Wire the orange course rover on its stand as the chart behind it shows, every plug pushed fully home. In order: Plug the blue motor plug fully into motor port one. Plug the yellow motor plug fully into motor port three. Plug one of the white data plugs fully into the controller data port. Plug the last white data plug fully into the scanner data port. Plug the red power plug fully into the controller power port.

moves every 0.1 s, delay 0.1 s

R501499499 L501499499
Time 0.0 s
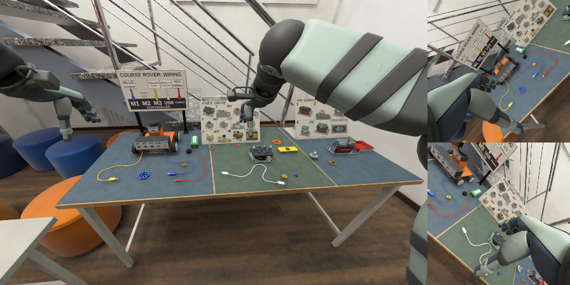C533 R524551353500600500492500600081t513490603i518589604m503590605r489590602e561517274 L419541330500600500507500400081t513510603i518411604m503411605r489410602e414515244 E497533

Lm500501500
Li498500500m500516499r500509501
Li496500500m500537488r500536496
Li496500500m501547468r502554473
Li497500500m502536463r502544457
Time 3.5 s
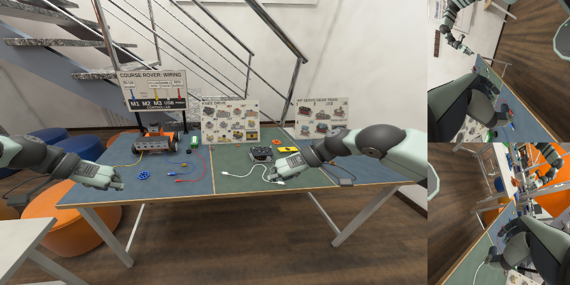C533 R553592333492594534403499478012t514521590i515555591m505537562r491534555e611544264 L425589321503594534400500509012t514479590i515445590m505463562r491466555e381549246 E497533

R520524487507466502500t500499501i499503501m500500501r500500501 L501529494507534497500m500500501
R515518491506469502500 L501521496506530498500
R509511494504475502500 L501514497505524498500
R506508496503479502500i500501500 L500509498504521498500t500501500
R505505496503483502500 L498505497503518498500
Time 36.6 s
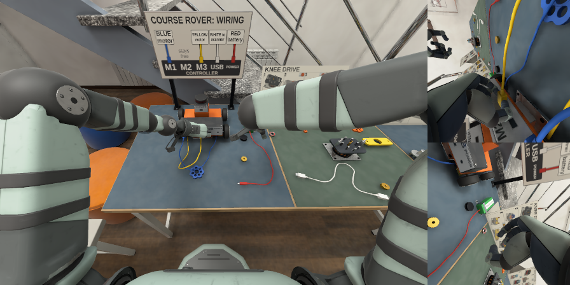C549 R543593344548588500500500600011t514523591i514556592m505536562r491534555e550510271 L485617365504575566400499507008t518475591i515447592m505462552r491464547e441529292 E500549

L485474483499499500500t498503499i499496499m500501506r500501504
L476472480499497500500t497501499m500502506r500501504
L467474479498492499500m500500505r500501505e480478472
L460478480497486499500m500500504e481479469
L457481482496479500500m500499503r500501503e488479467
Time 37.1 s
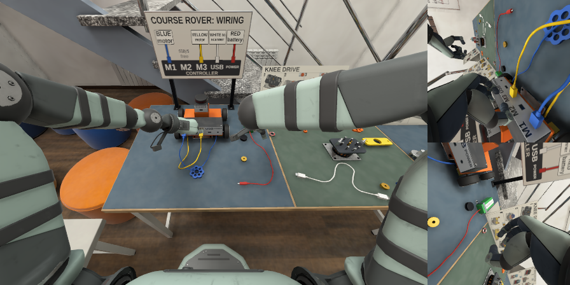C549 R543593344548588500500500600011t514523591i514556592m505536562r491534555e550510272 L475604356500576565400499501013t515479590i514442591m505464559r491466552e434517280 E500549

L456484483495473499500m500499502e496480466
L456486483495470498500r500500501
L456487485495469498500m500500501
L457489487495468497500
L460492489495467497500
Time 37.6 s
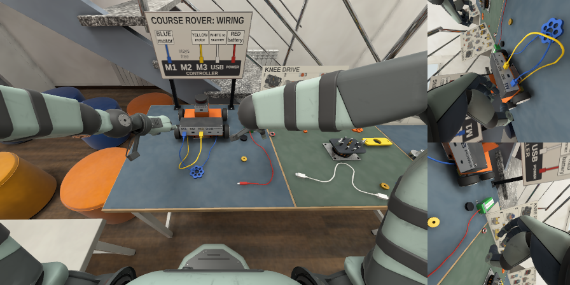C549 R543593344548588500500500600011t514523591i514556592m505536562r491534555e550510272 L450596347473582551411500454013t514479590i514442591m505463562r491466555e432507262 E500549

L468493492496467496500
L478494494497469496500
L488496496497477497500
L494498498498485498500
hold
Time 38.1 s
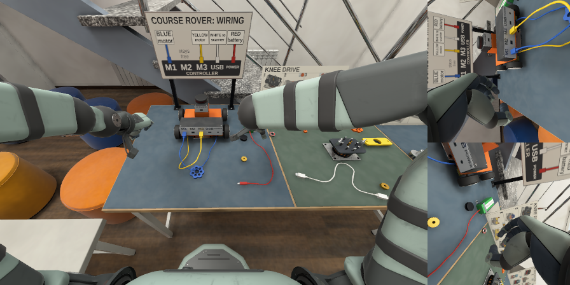C549 R543593344548588500500500600011t514523591i514556592m505536562r491534555e550510272 L434593342457587525450500414013t514479590i514442591m505463562r491466555e442503256 E500549

L500500499500498500500
L500499499
hold
hold
B499496500
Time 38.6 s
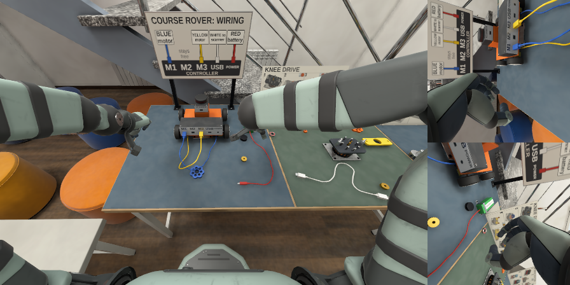C549 R543593344548588500500500600011t514523591i514556592m505536562r491534555e550510272 L433593342457588521455500410013t514479590i514442591m505463562r491466555e444503256 E500549

B498489500
B496480501
B495472501
B494465501
B492459501
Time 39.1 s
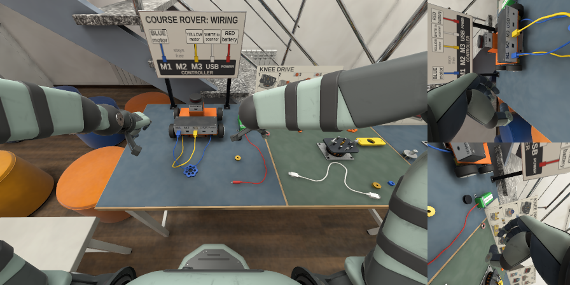C549 R544593344548588500500500600011t514523591i514556592m505536562r491534555e549510272 L434593342457588521455500411013t514479590i514442591m505463562r491466555e444503256 E500549

B491453501
B490447501
B489442501
B488438502
B488435502
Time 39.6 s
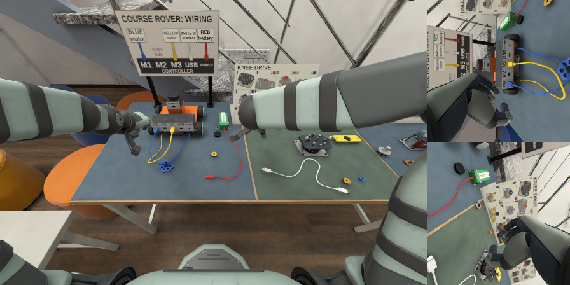C549 R544593344548588500500500600011t514523591i514556592m505536562r491534555e547510272 L433593342457588521455500411013t514479590i514442591m505463562r491466555e442503256 E500549

B488433502
B487432502
B487431502
B487431501
B487433501
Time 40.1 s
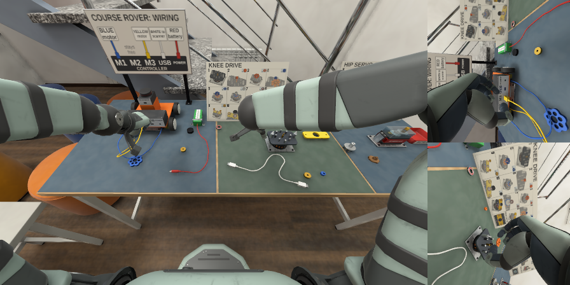C549 R543593344548588500500500600011t514523591i514556592m505536562r491534555e546510273 L433593342457588521455500411013t514479590i514442591m505463562r491466555e441504257 E500549

B488436502
B489440502
B489444501
B490448501
B492454501
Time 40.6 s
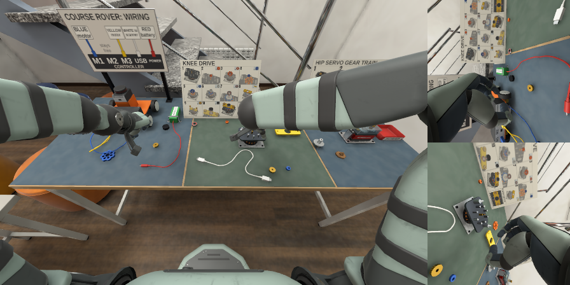C549 R543593344548588500500500600011t514523591i514556592m505536562r491534555e546510273 L433593342456587521455500411013t514479590i514442591m505463562r491466555e441504257 E500549

B493460501
B494467501
B495475501
B496483501
B498491500
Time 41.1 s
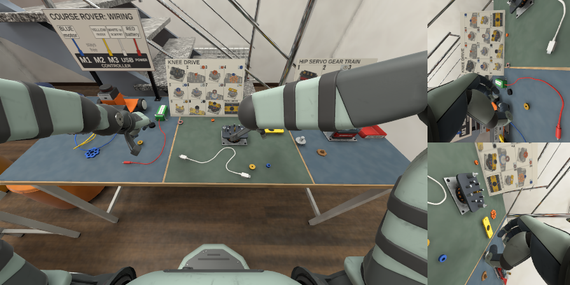C549 R543593344548588500500500600011t514523591i514556592m505536562r491534555e548510272 L432593342456587521455499411013t514479590i514442591m505463562r491466555e442504256 E500549

hold
hold
hold
hold
hold
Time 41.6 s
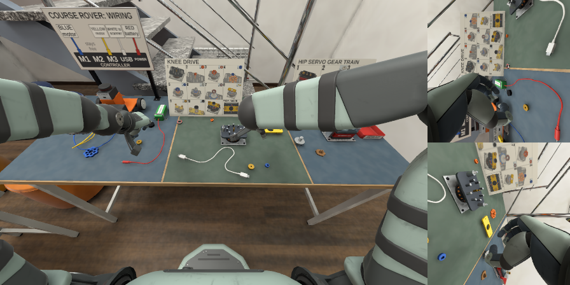C549 R544593344548588500500500600011t514523591i514556592m505536562r491534555e550510272 L433593342457588521455500411013t514479590i514442591m505463562r491466555e445504256 E500549

R498504493500502500500t500498500i500502500 L508502499t500501500
R493511488500504500500 L514508501500499500500
R488521482500507500500 L524515504500498500500
R483530476500509500500 L533521505
R482536472500510500500 L538526506500498500500
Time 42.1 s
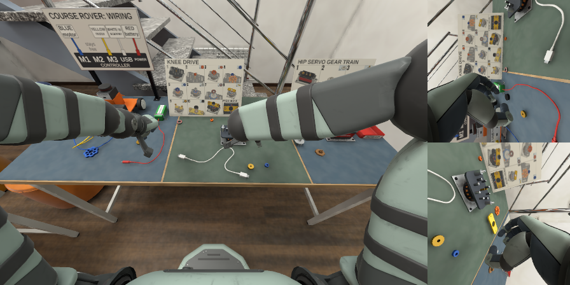C549 R540600338548588497508500600013t514521591i514558592m505536562r491534555e545511274 L441598344456588520457500410014t514479590i514442591m505463562r491466555e449505260 E500549

R483539472500510500500 L540529506501498500500e529515525
R486538476500508500500 L539531505501498501500e516518529
R489535482500506500500e482523520 L536532505e505520533
R493525489500504500500e492520519 L530532504500498500500e505522532
R496515495e498514514 L523530503e507522528
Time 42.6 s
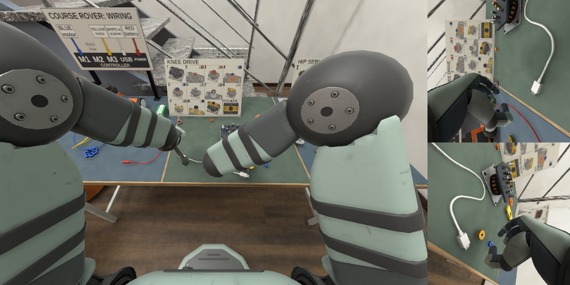C549 R532620326547587489522500597014t514521591i514558592m505536562r491534555e530521282 L461615347455587519460500408014t514479590i514442591m505463562r491466555e460513274 E500549

R499507497500501501500 L515521501e503517521
L507512499e499511514
L502505499e499506507
Le499503503
hold
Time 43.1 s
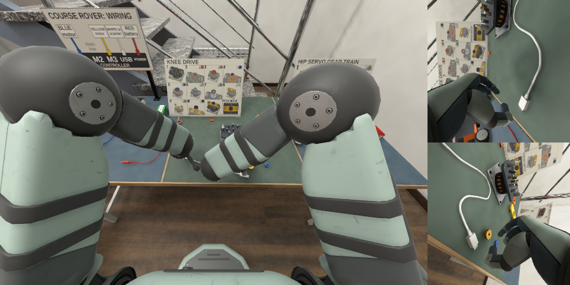C549 R531623325547588489524500597014t514521591i514558592m505536562r491534555e530524285 L467623348455587519461500408014t514479590i514442591m505463562r491466555e462520283 E500549

hold
hold
Le487503507
Le474506513
L500500499e470509515
L500500499e470512515
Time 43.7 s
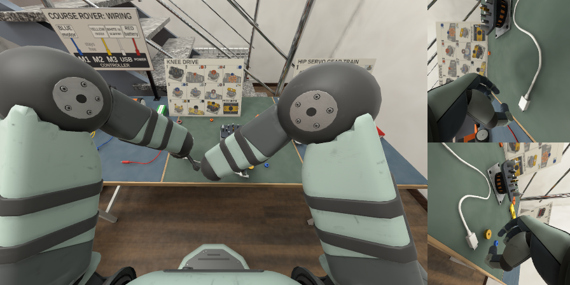C549 R531623325547588489524500597014t514521591i514558592m505536562r491534555e530524285 L466623348455587519461500408014t514479590i514442591m505463562r491466555e456521285 E500549

Le471514515
R500503499500501500500 L500503498500498499500e480513512
R498509498500503501500 L498509497500496498500e492511510
R496516497501505502500 L497517497499495497500
R495523497501506502500 L496524497499495497500
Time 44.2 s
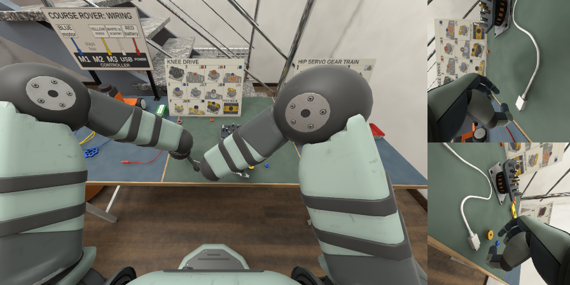C549 R531625325546588488526500597014t514521591i514558592m505536562r491534555e529526286 L466625347456588517464500407014t514479590i514442591m505463562r491466555e444527292 E500549

R496524498500504502500e499524518 L496525497500496498500
R498521499500502501500e503522518 L498521498500498499500
R500514499e500515511 L500514498
R500507498 L501508498e496510506
R500503498 L500503498e494508505
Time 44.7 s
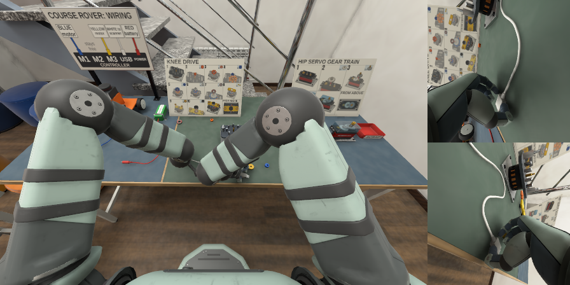C549 R529636324543589485532500595014t514521591i514558592m505536562r491534555e527536293 L464637346458590514469500405014t514479590i514442591m505463562r491466555e446535297 E500549

Li500499501
hold
Rt500499500 Lt500501501
Rt500501500
Rt500504500i500496500 Lt500497501i500503501
Rt500505500i500495500 L501501498t501496501i501504501
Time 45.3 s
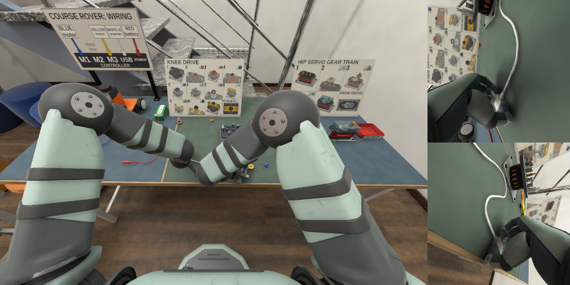C549 R529637325543589486532500595014t514521590i514558591m505536562r491534555e527536294 L464638347458590514469501405014t514479590i514442591m505463562r491466555e444536298 E500549

R500500499
Ri501495500 Lt501497500i501505500
Ri500495500 Li500505500
R501500498t500502500i500498500 Lt501498500
Rt501502498i501497498 Li500504501
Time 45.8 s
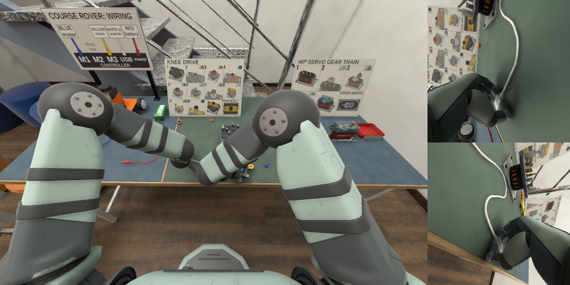C549 R529636324543589486532500595007t514525591i515552591m506536562r491534555e527536293 L465637346458590514469501405007t514475590i515447591m505463562r491466555e444536298 E500549

Rt501509495i502491495m500500498r500500498 Lt501498499i501503499
R500496500t502515492i503485491m500500497 L500497498t502491495i502510495m500500498r500500498e495501500
R500488500t501511495i502489494r500500497 L500491497t502484491i503515490m500500497e488500499
R499476501500498500500t501506497i501493497m500500497 L499478498500501500500t501486493i502513492r500500497e483492494
R497464503500494500500i500494497m500500497r500500498 L498465497500503500500t501489496i502511495m500500497
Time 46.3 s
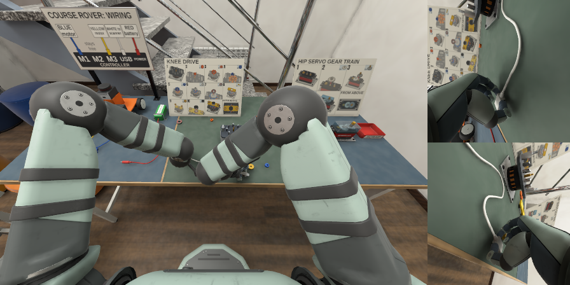C549 R529633324543589486531500595005t515526590i516552591m506536559r491534553e527534292 L465634346458590514469500405005t515474590i517449591m505463560r491466554e442536297 E500549

R496458505500488500500t500506498r500500498 L497457494500509500500t501493497i498508496r500500498
R495458507500479500500t501508498i501492497m500500497r500500498 L496455493500516501500m500500497r500500498
R494463508500472499500 L494456493500523501500t502492497r500500498
R494469509501468499500t501508497m500500497r500500498 L493460493500529501500m500500497r500500498
R493473510501466499500t501510495i502490495r500501498 L492465492501532501500t501491496i501508496r500499498e437505465
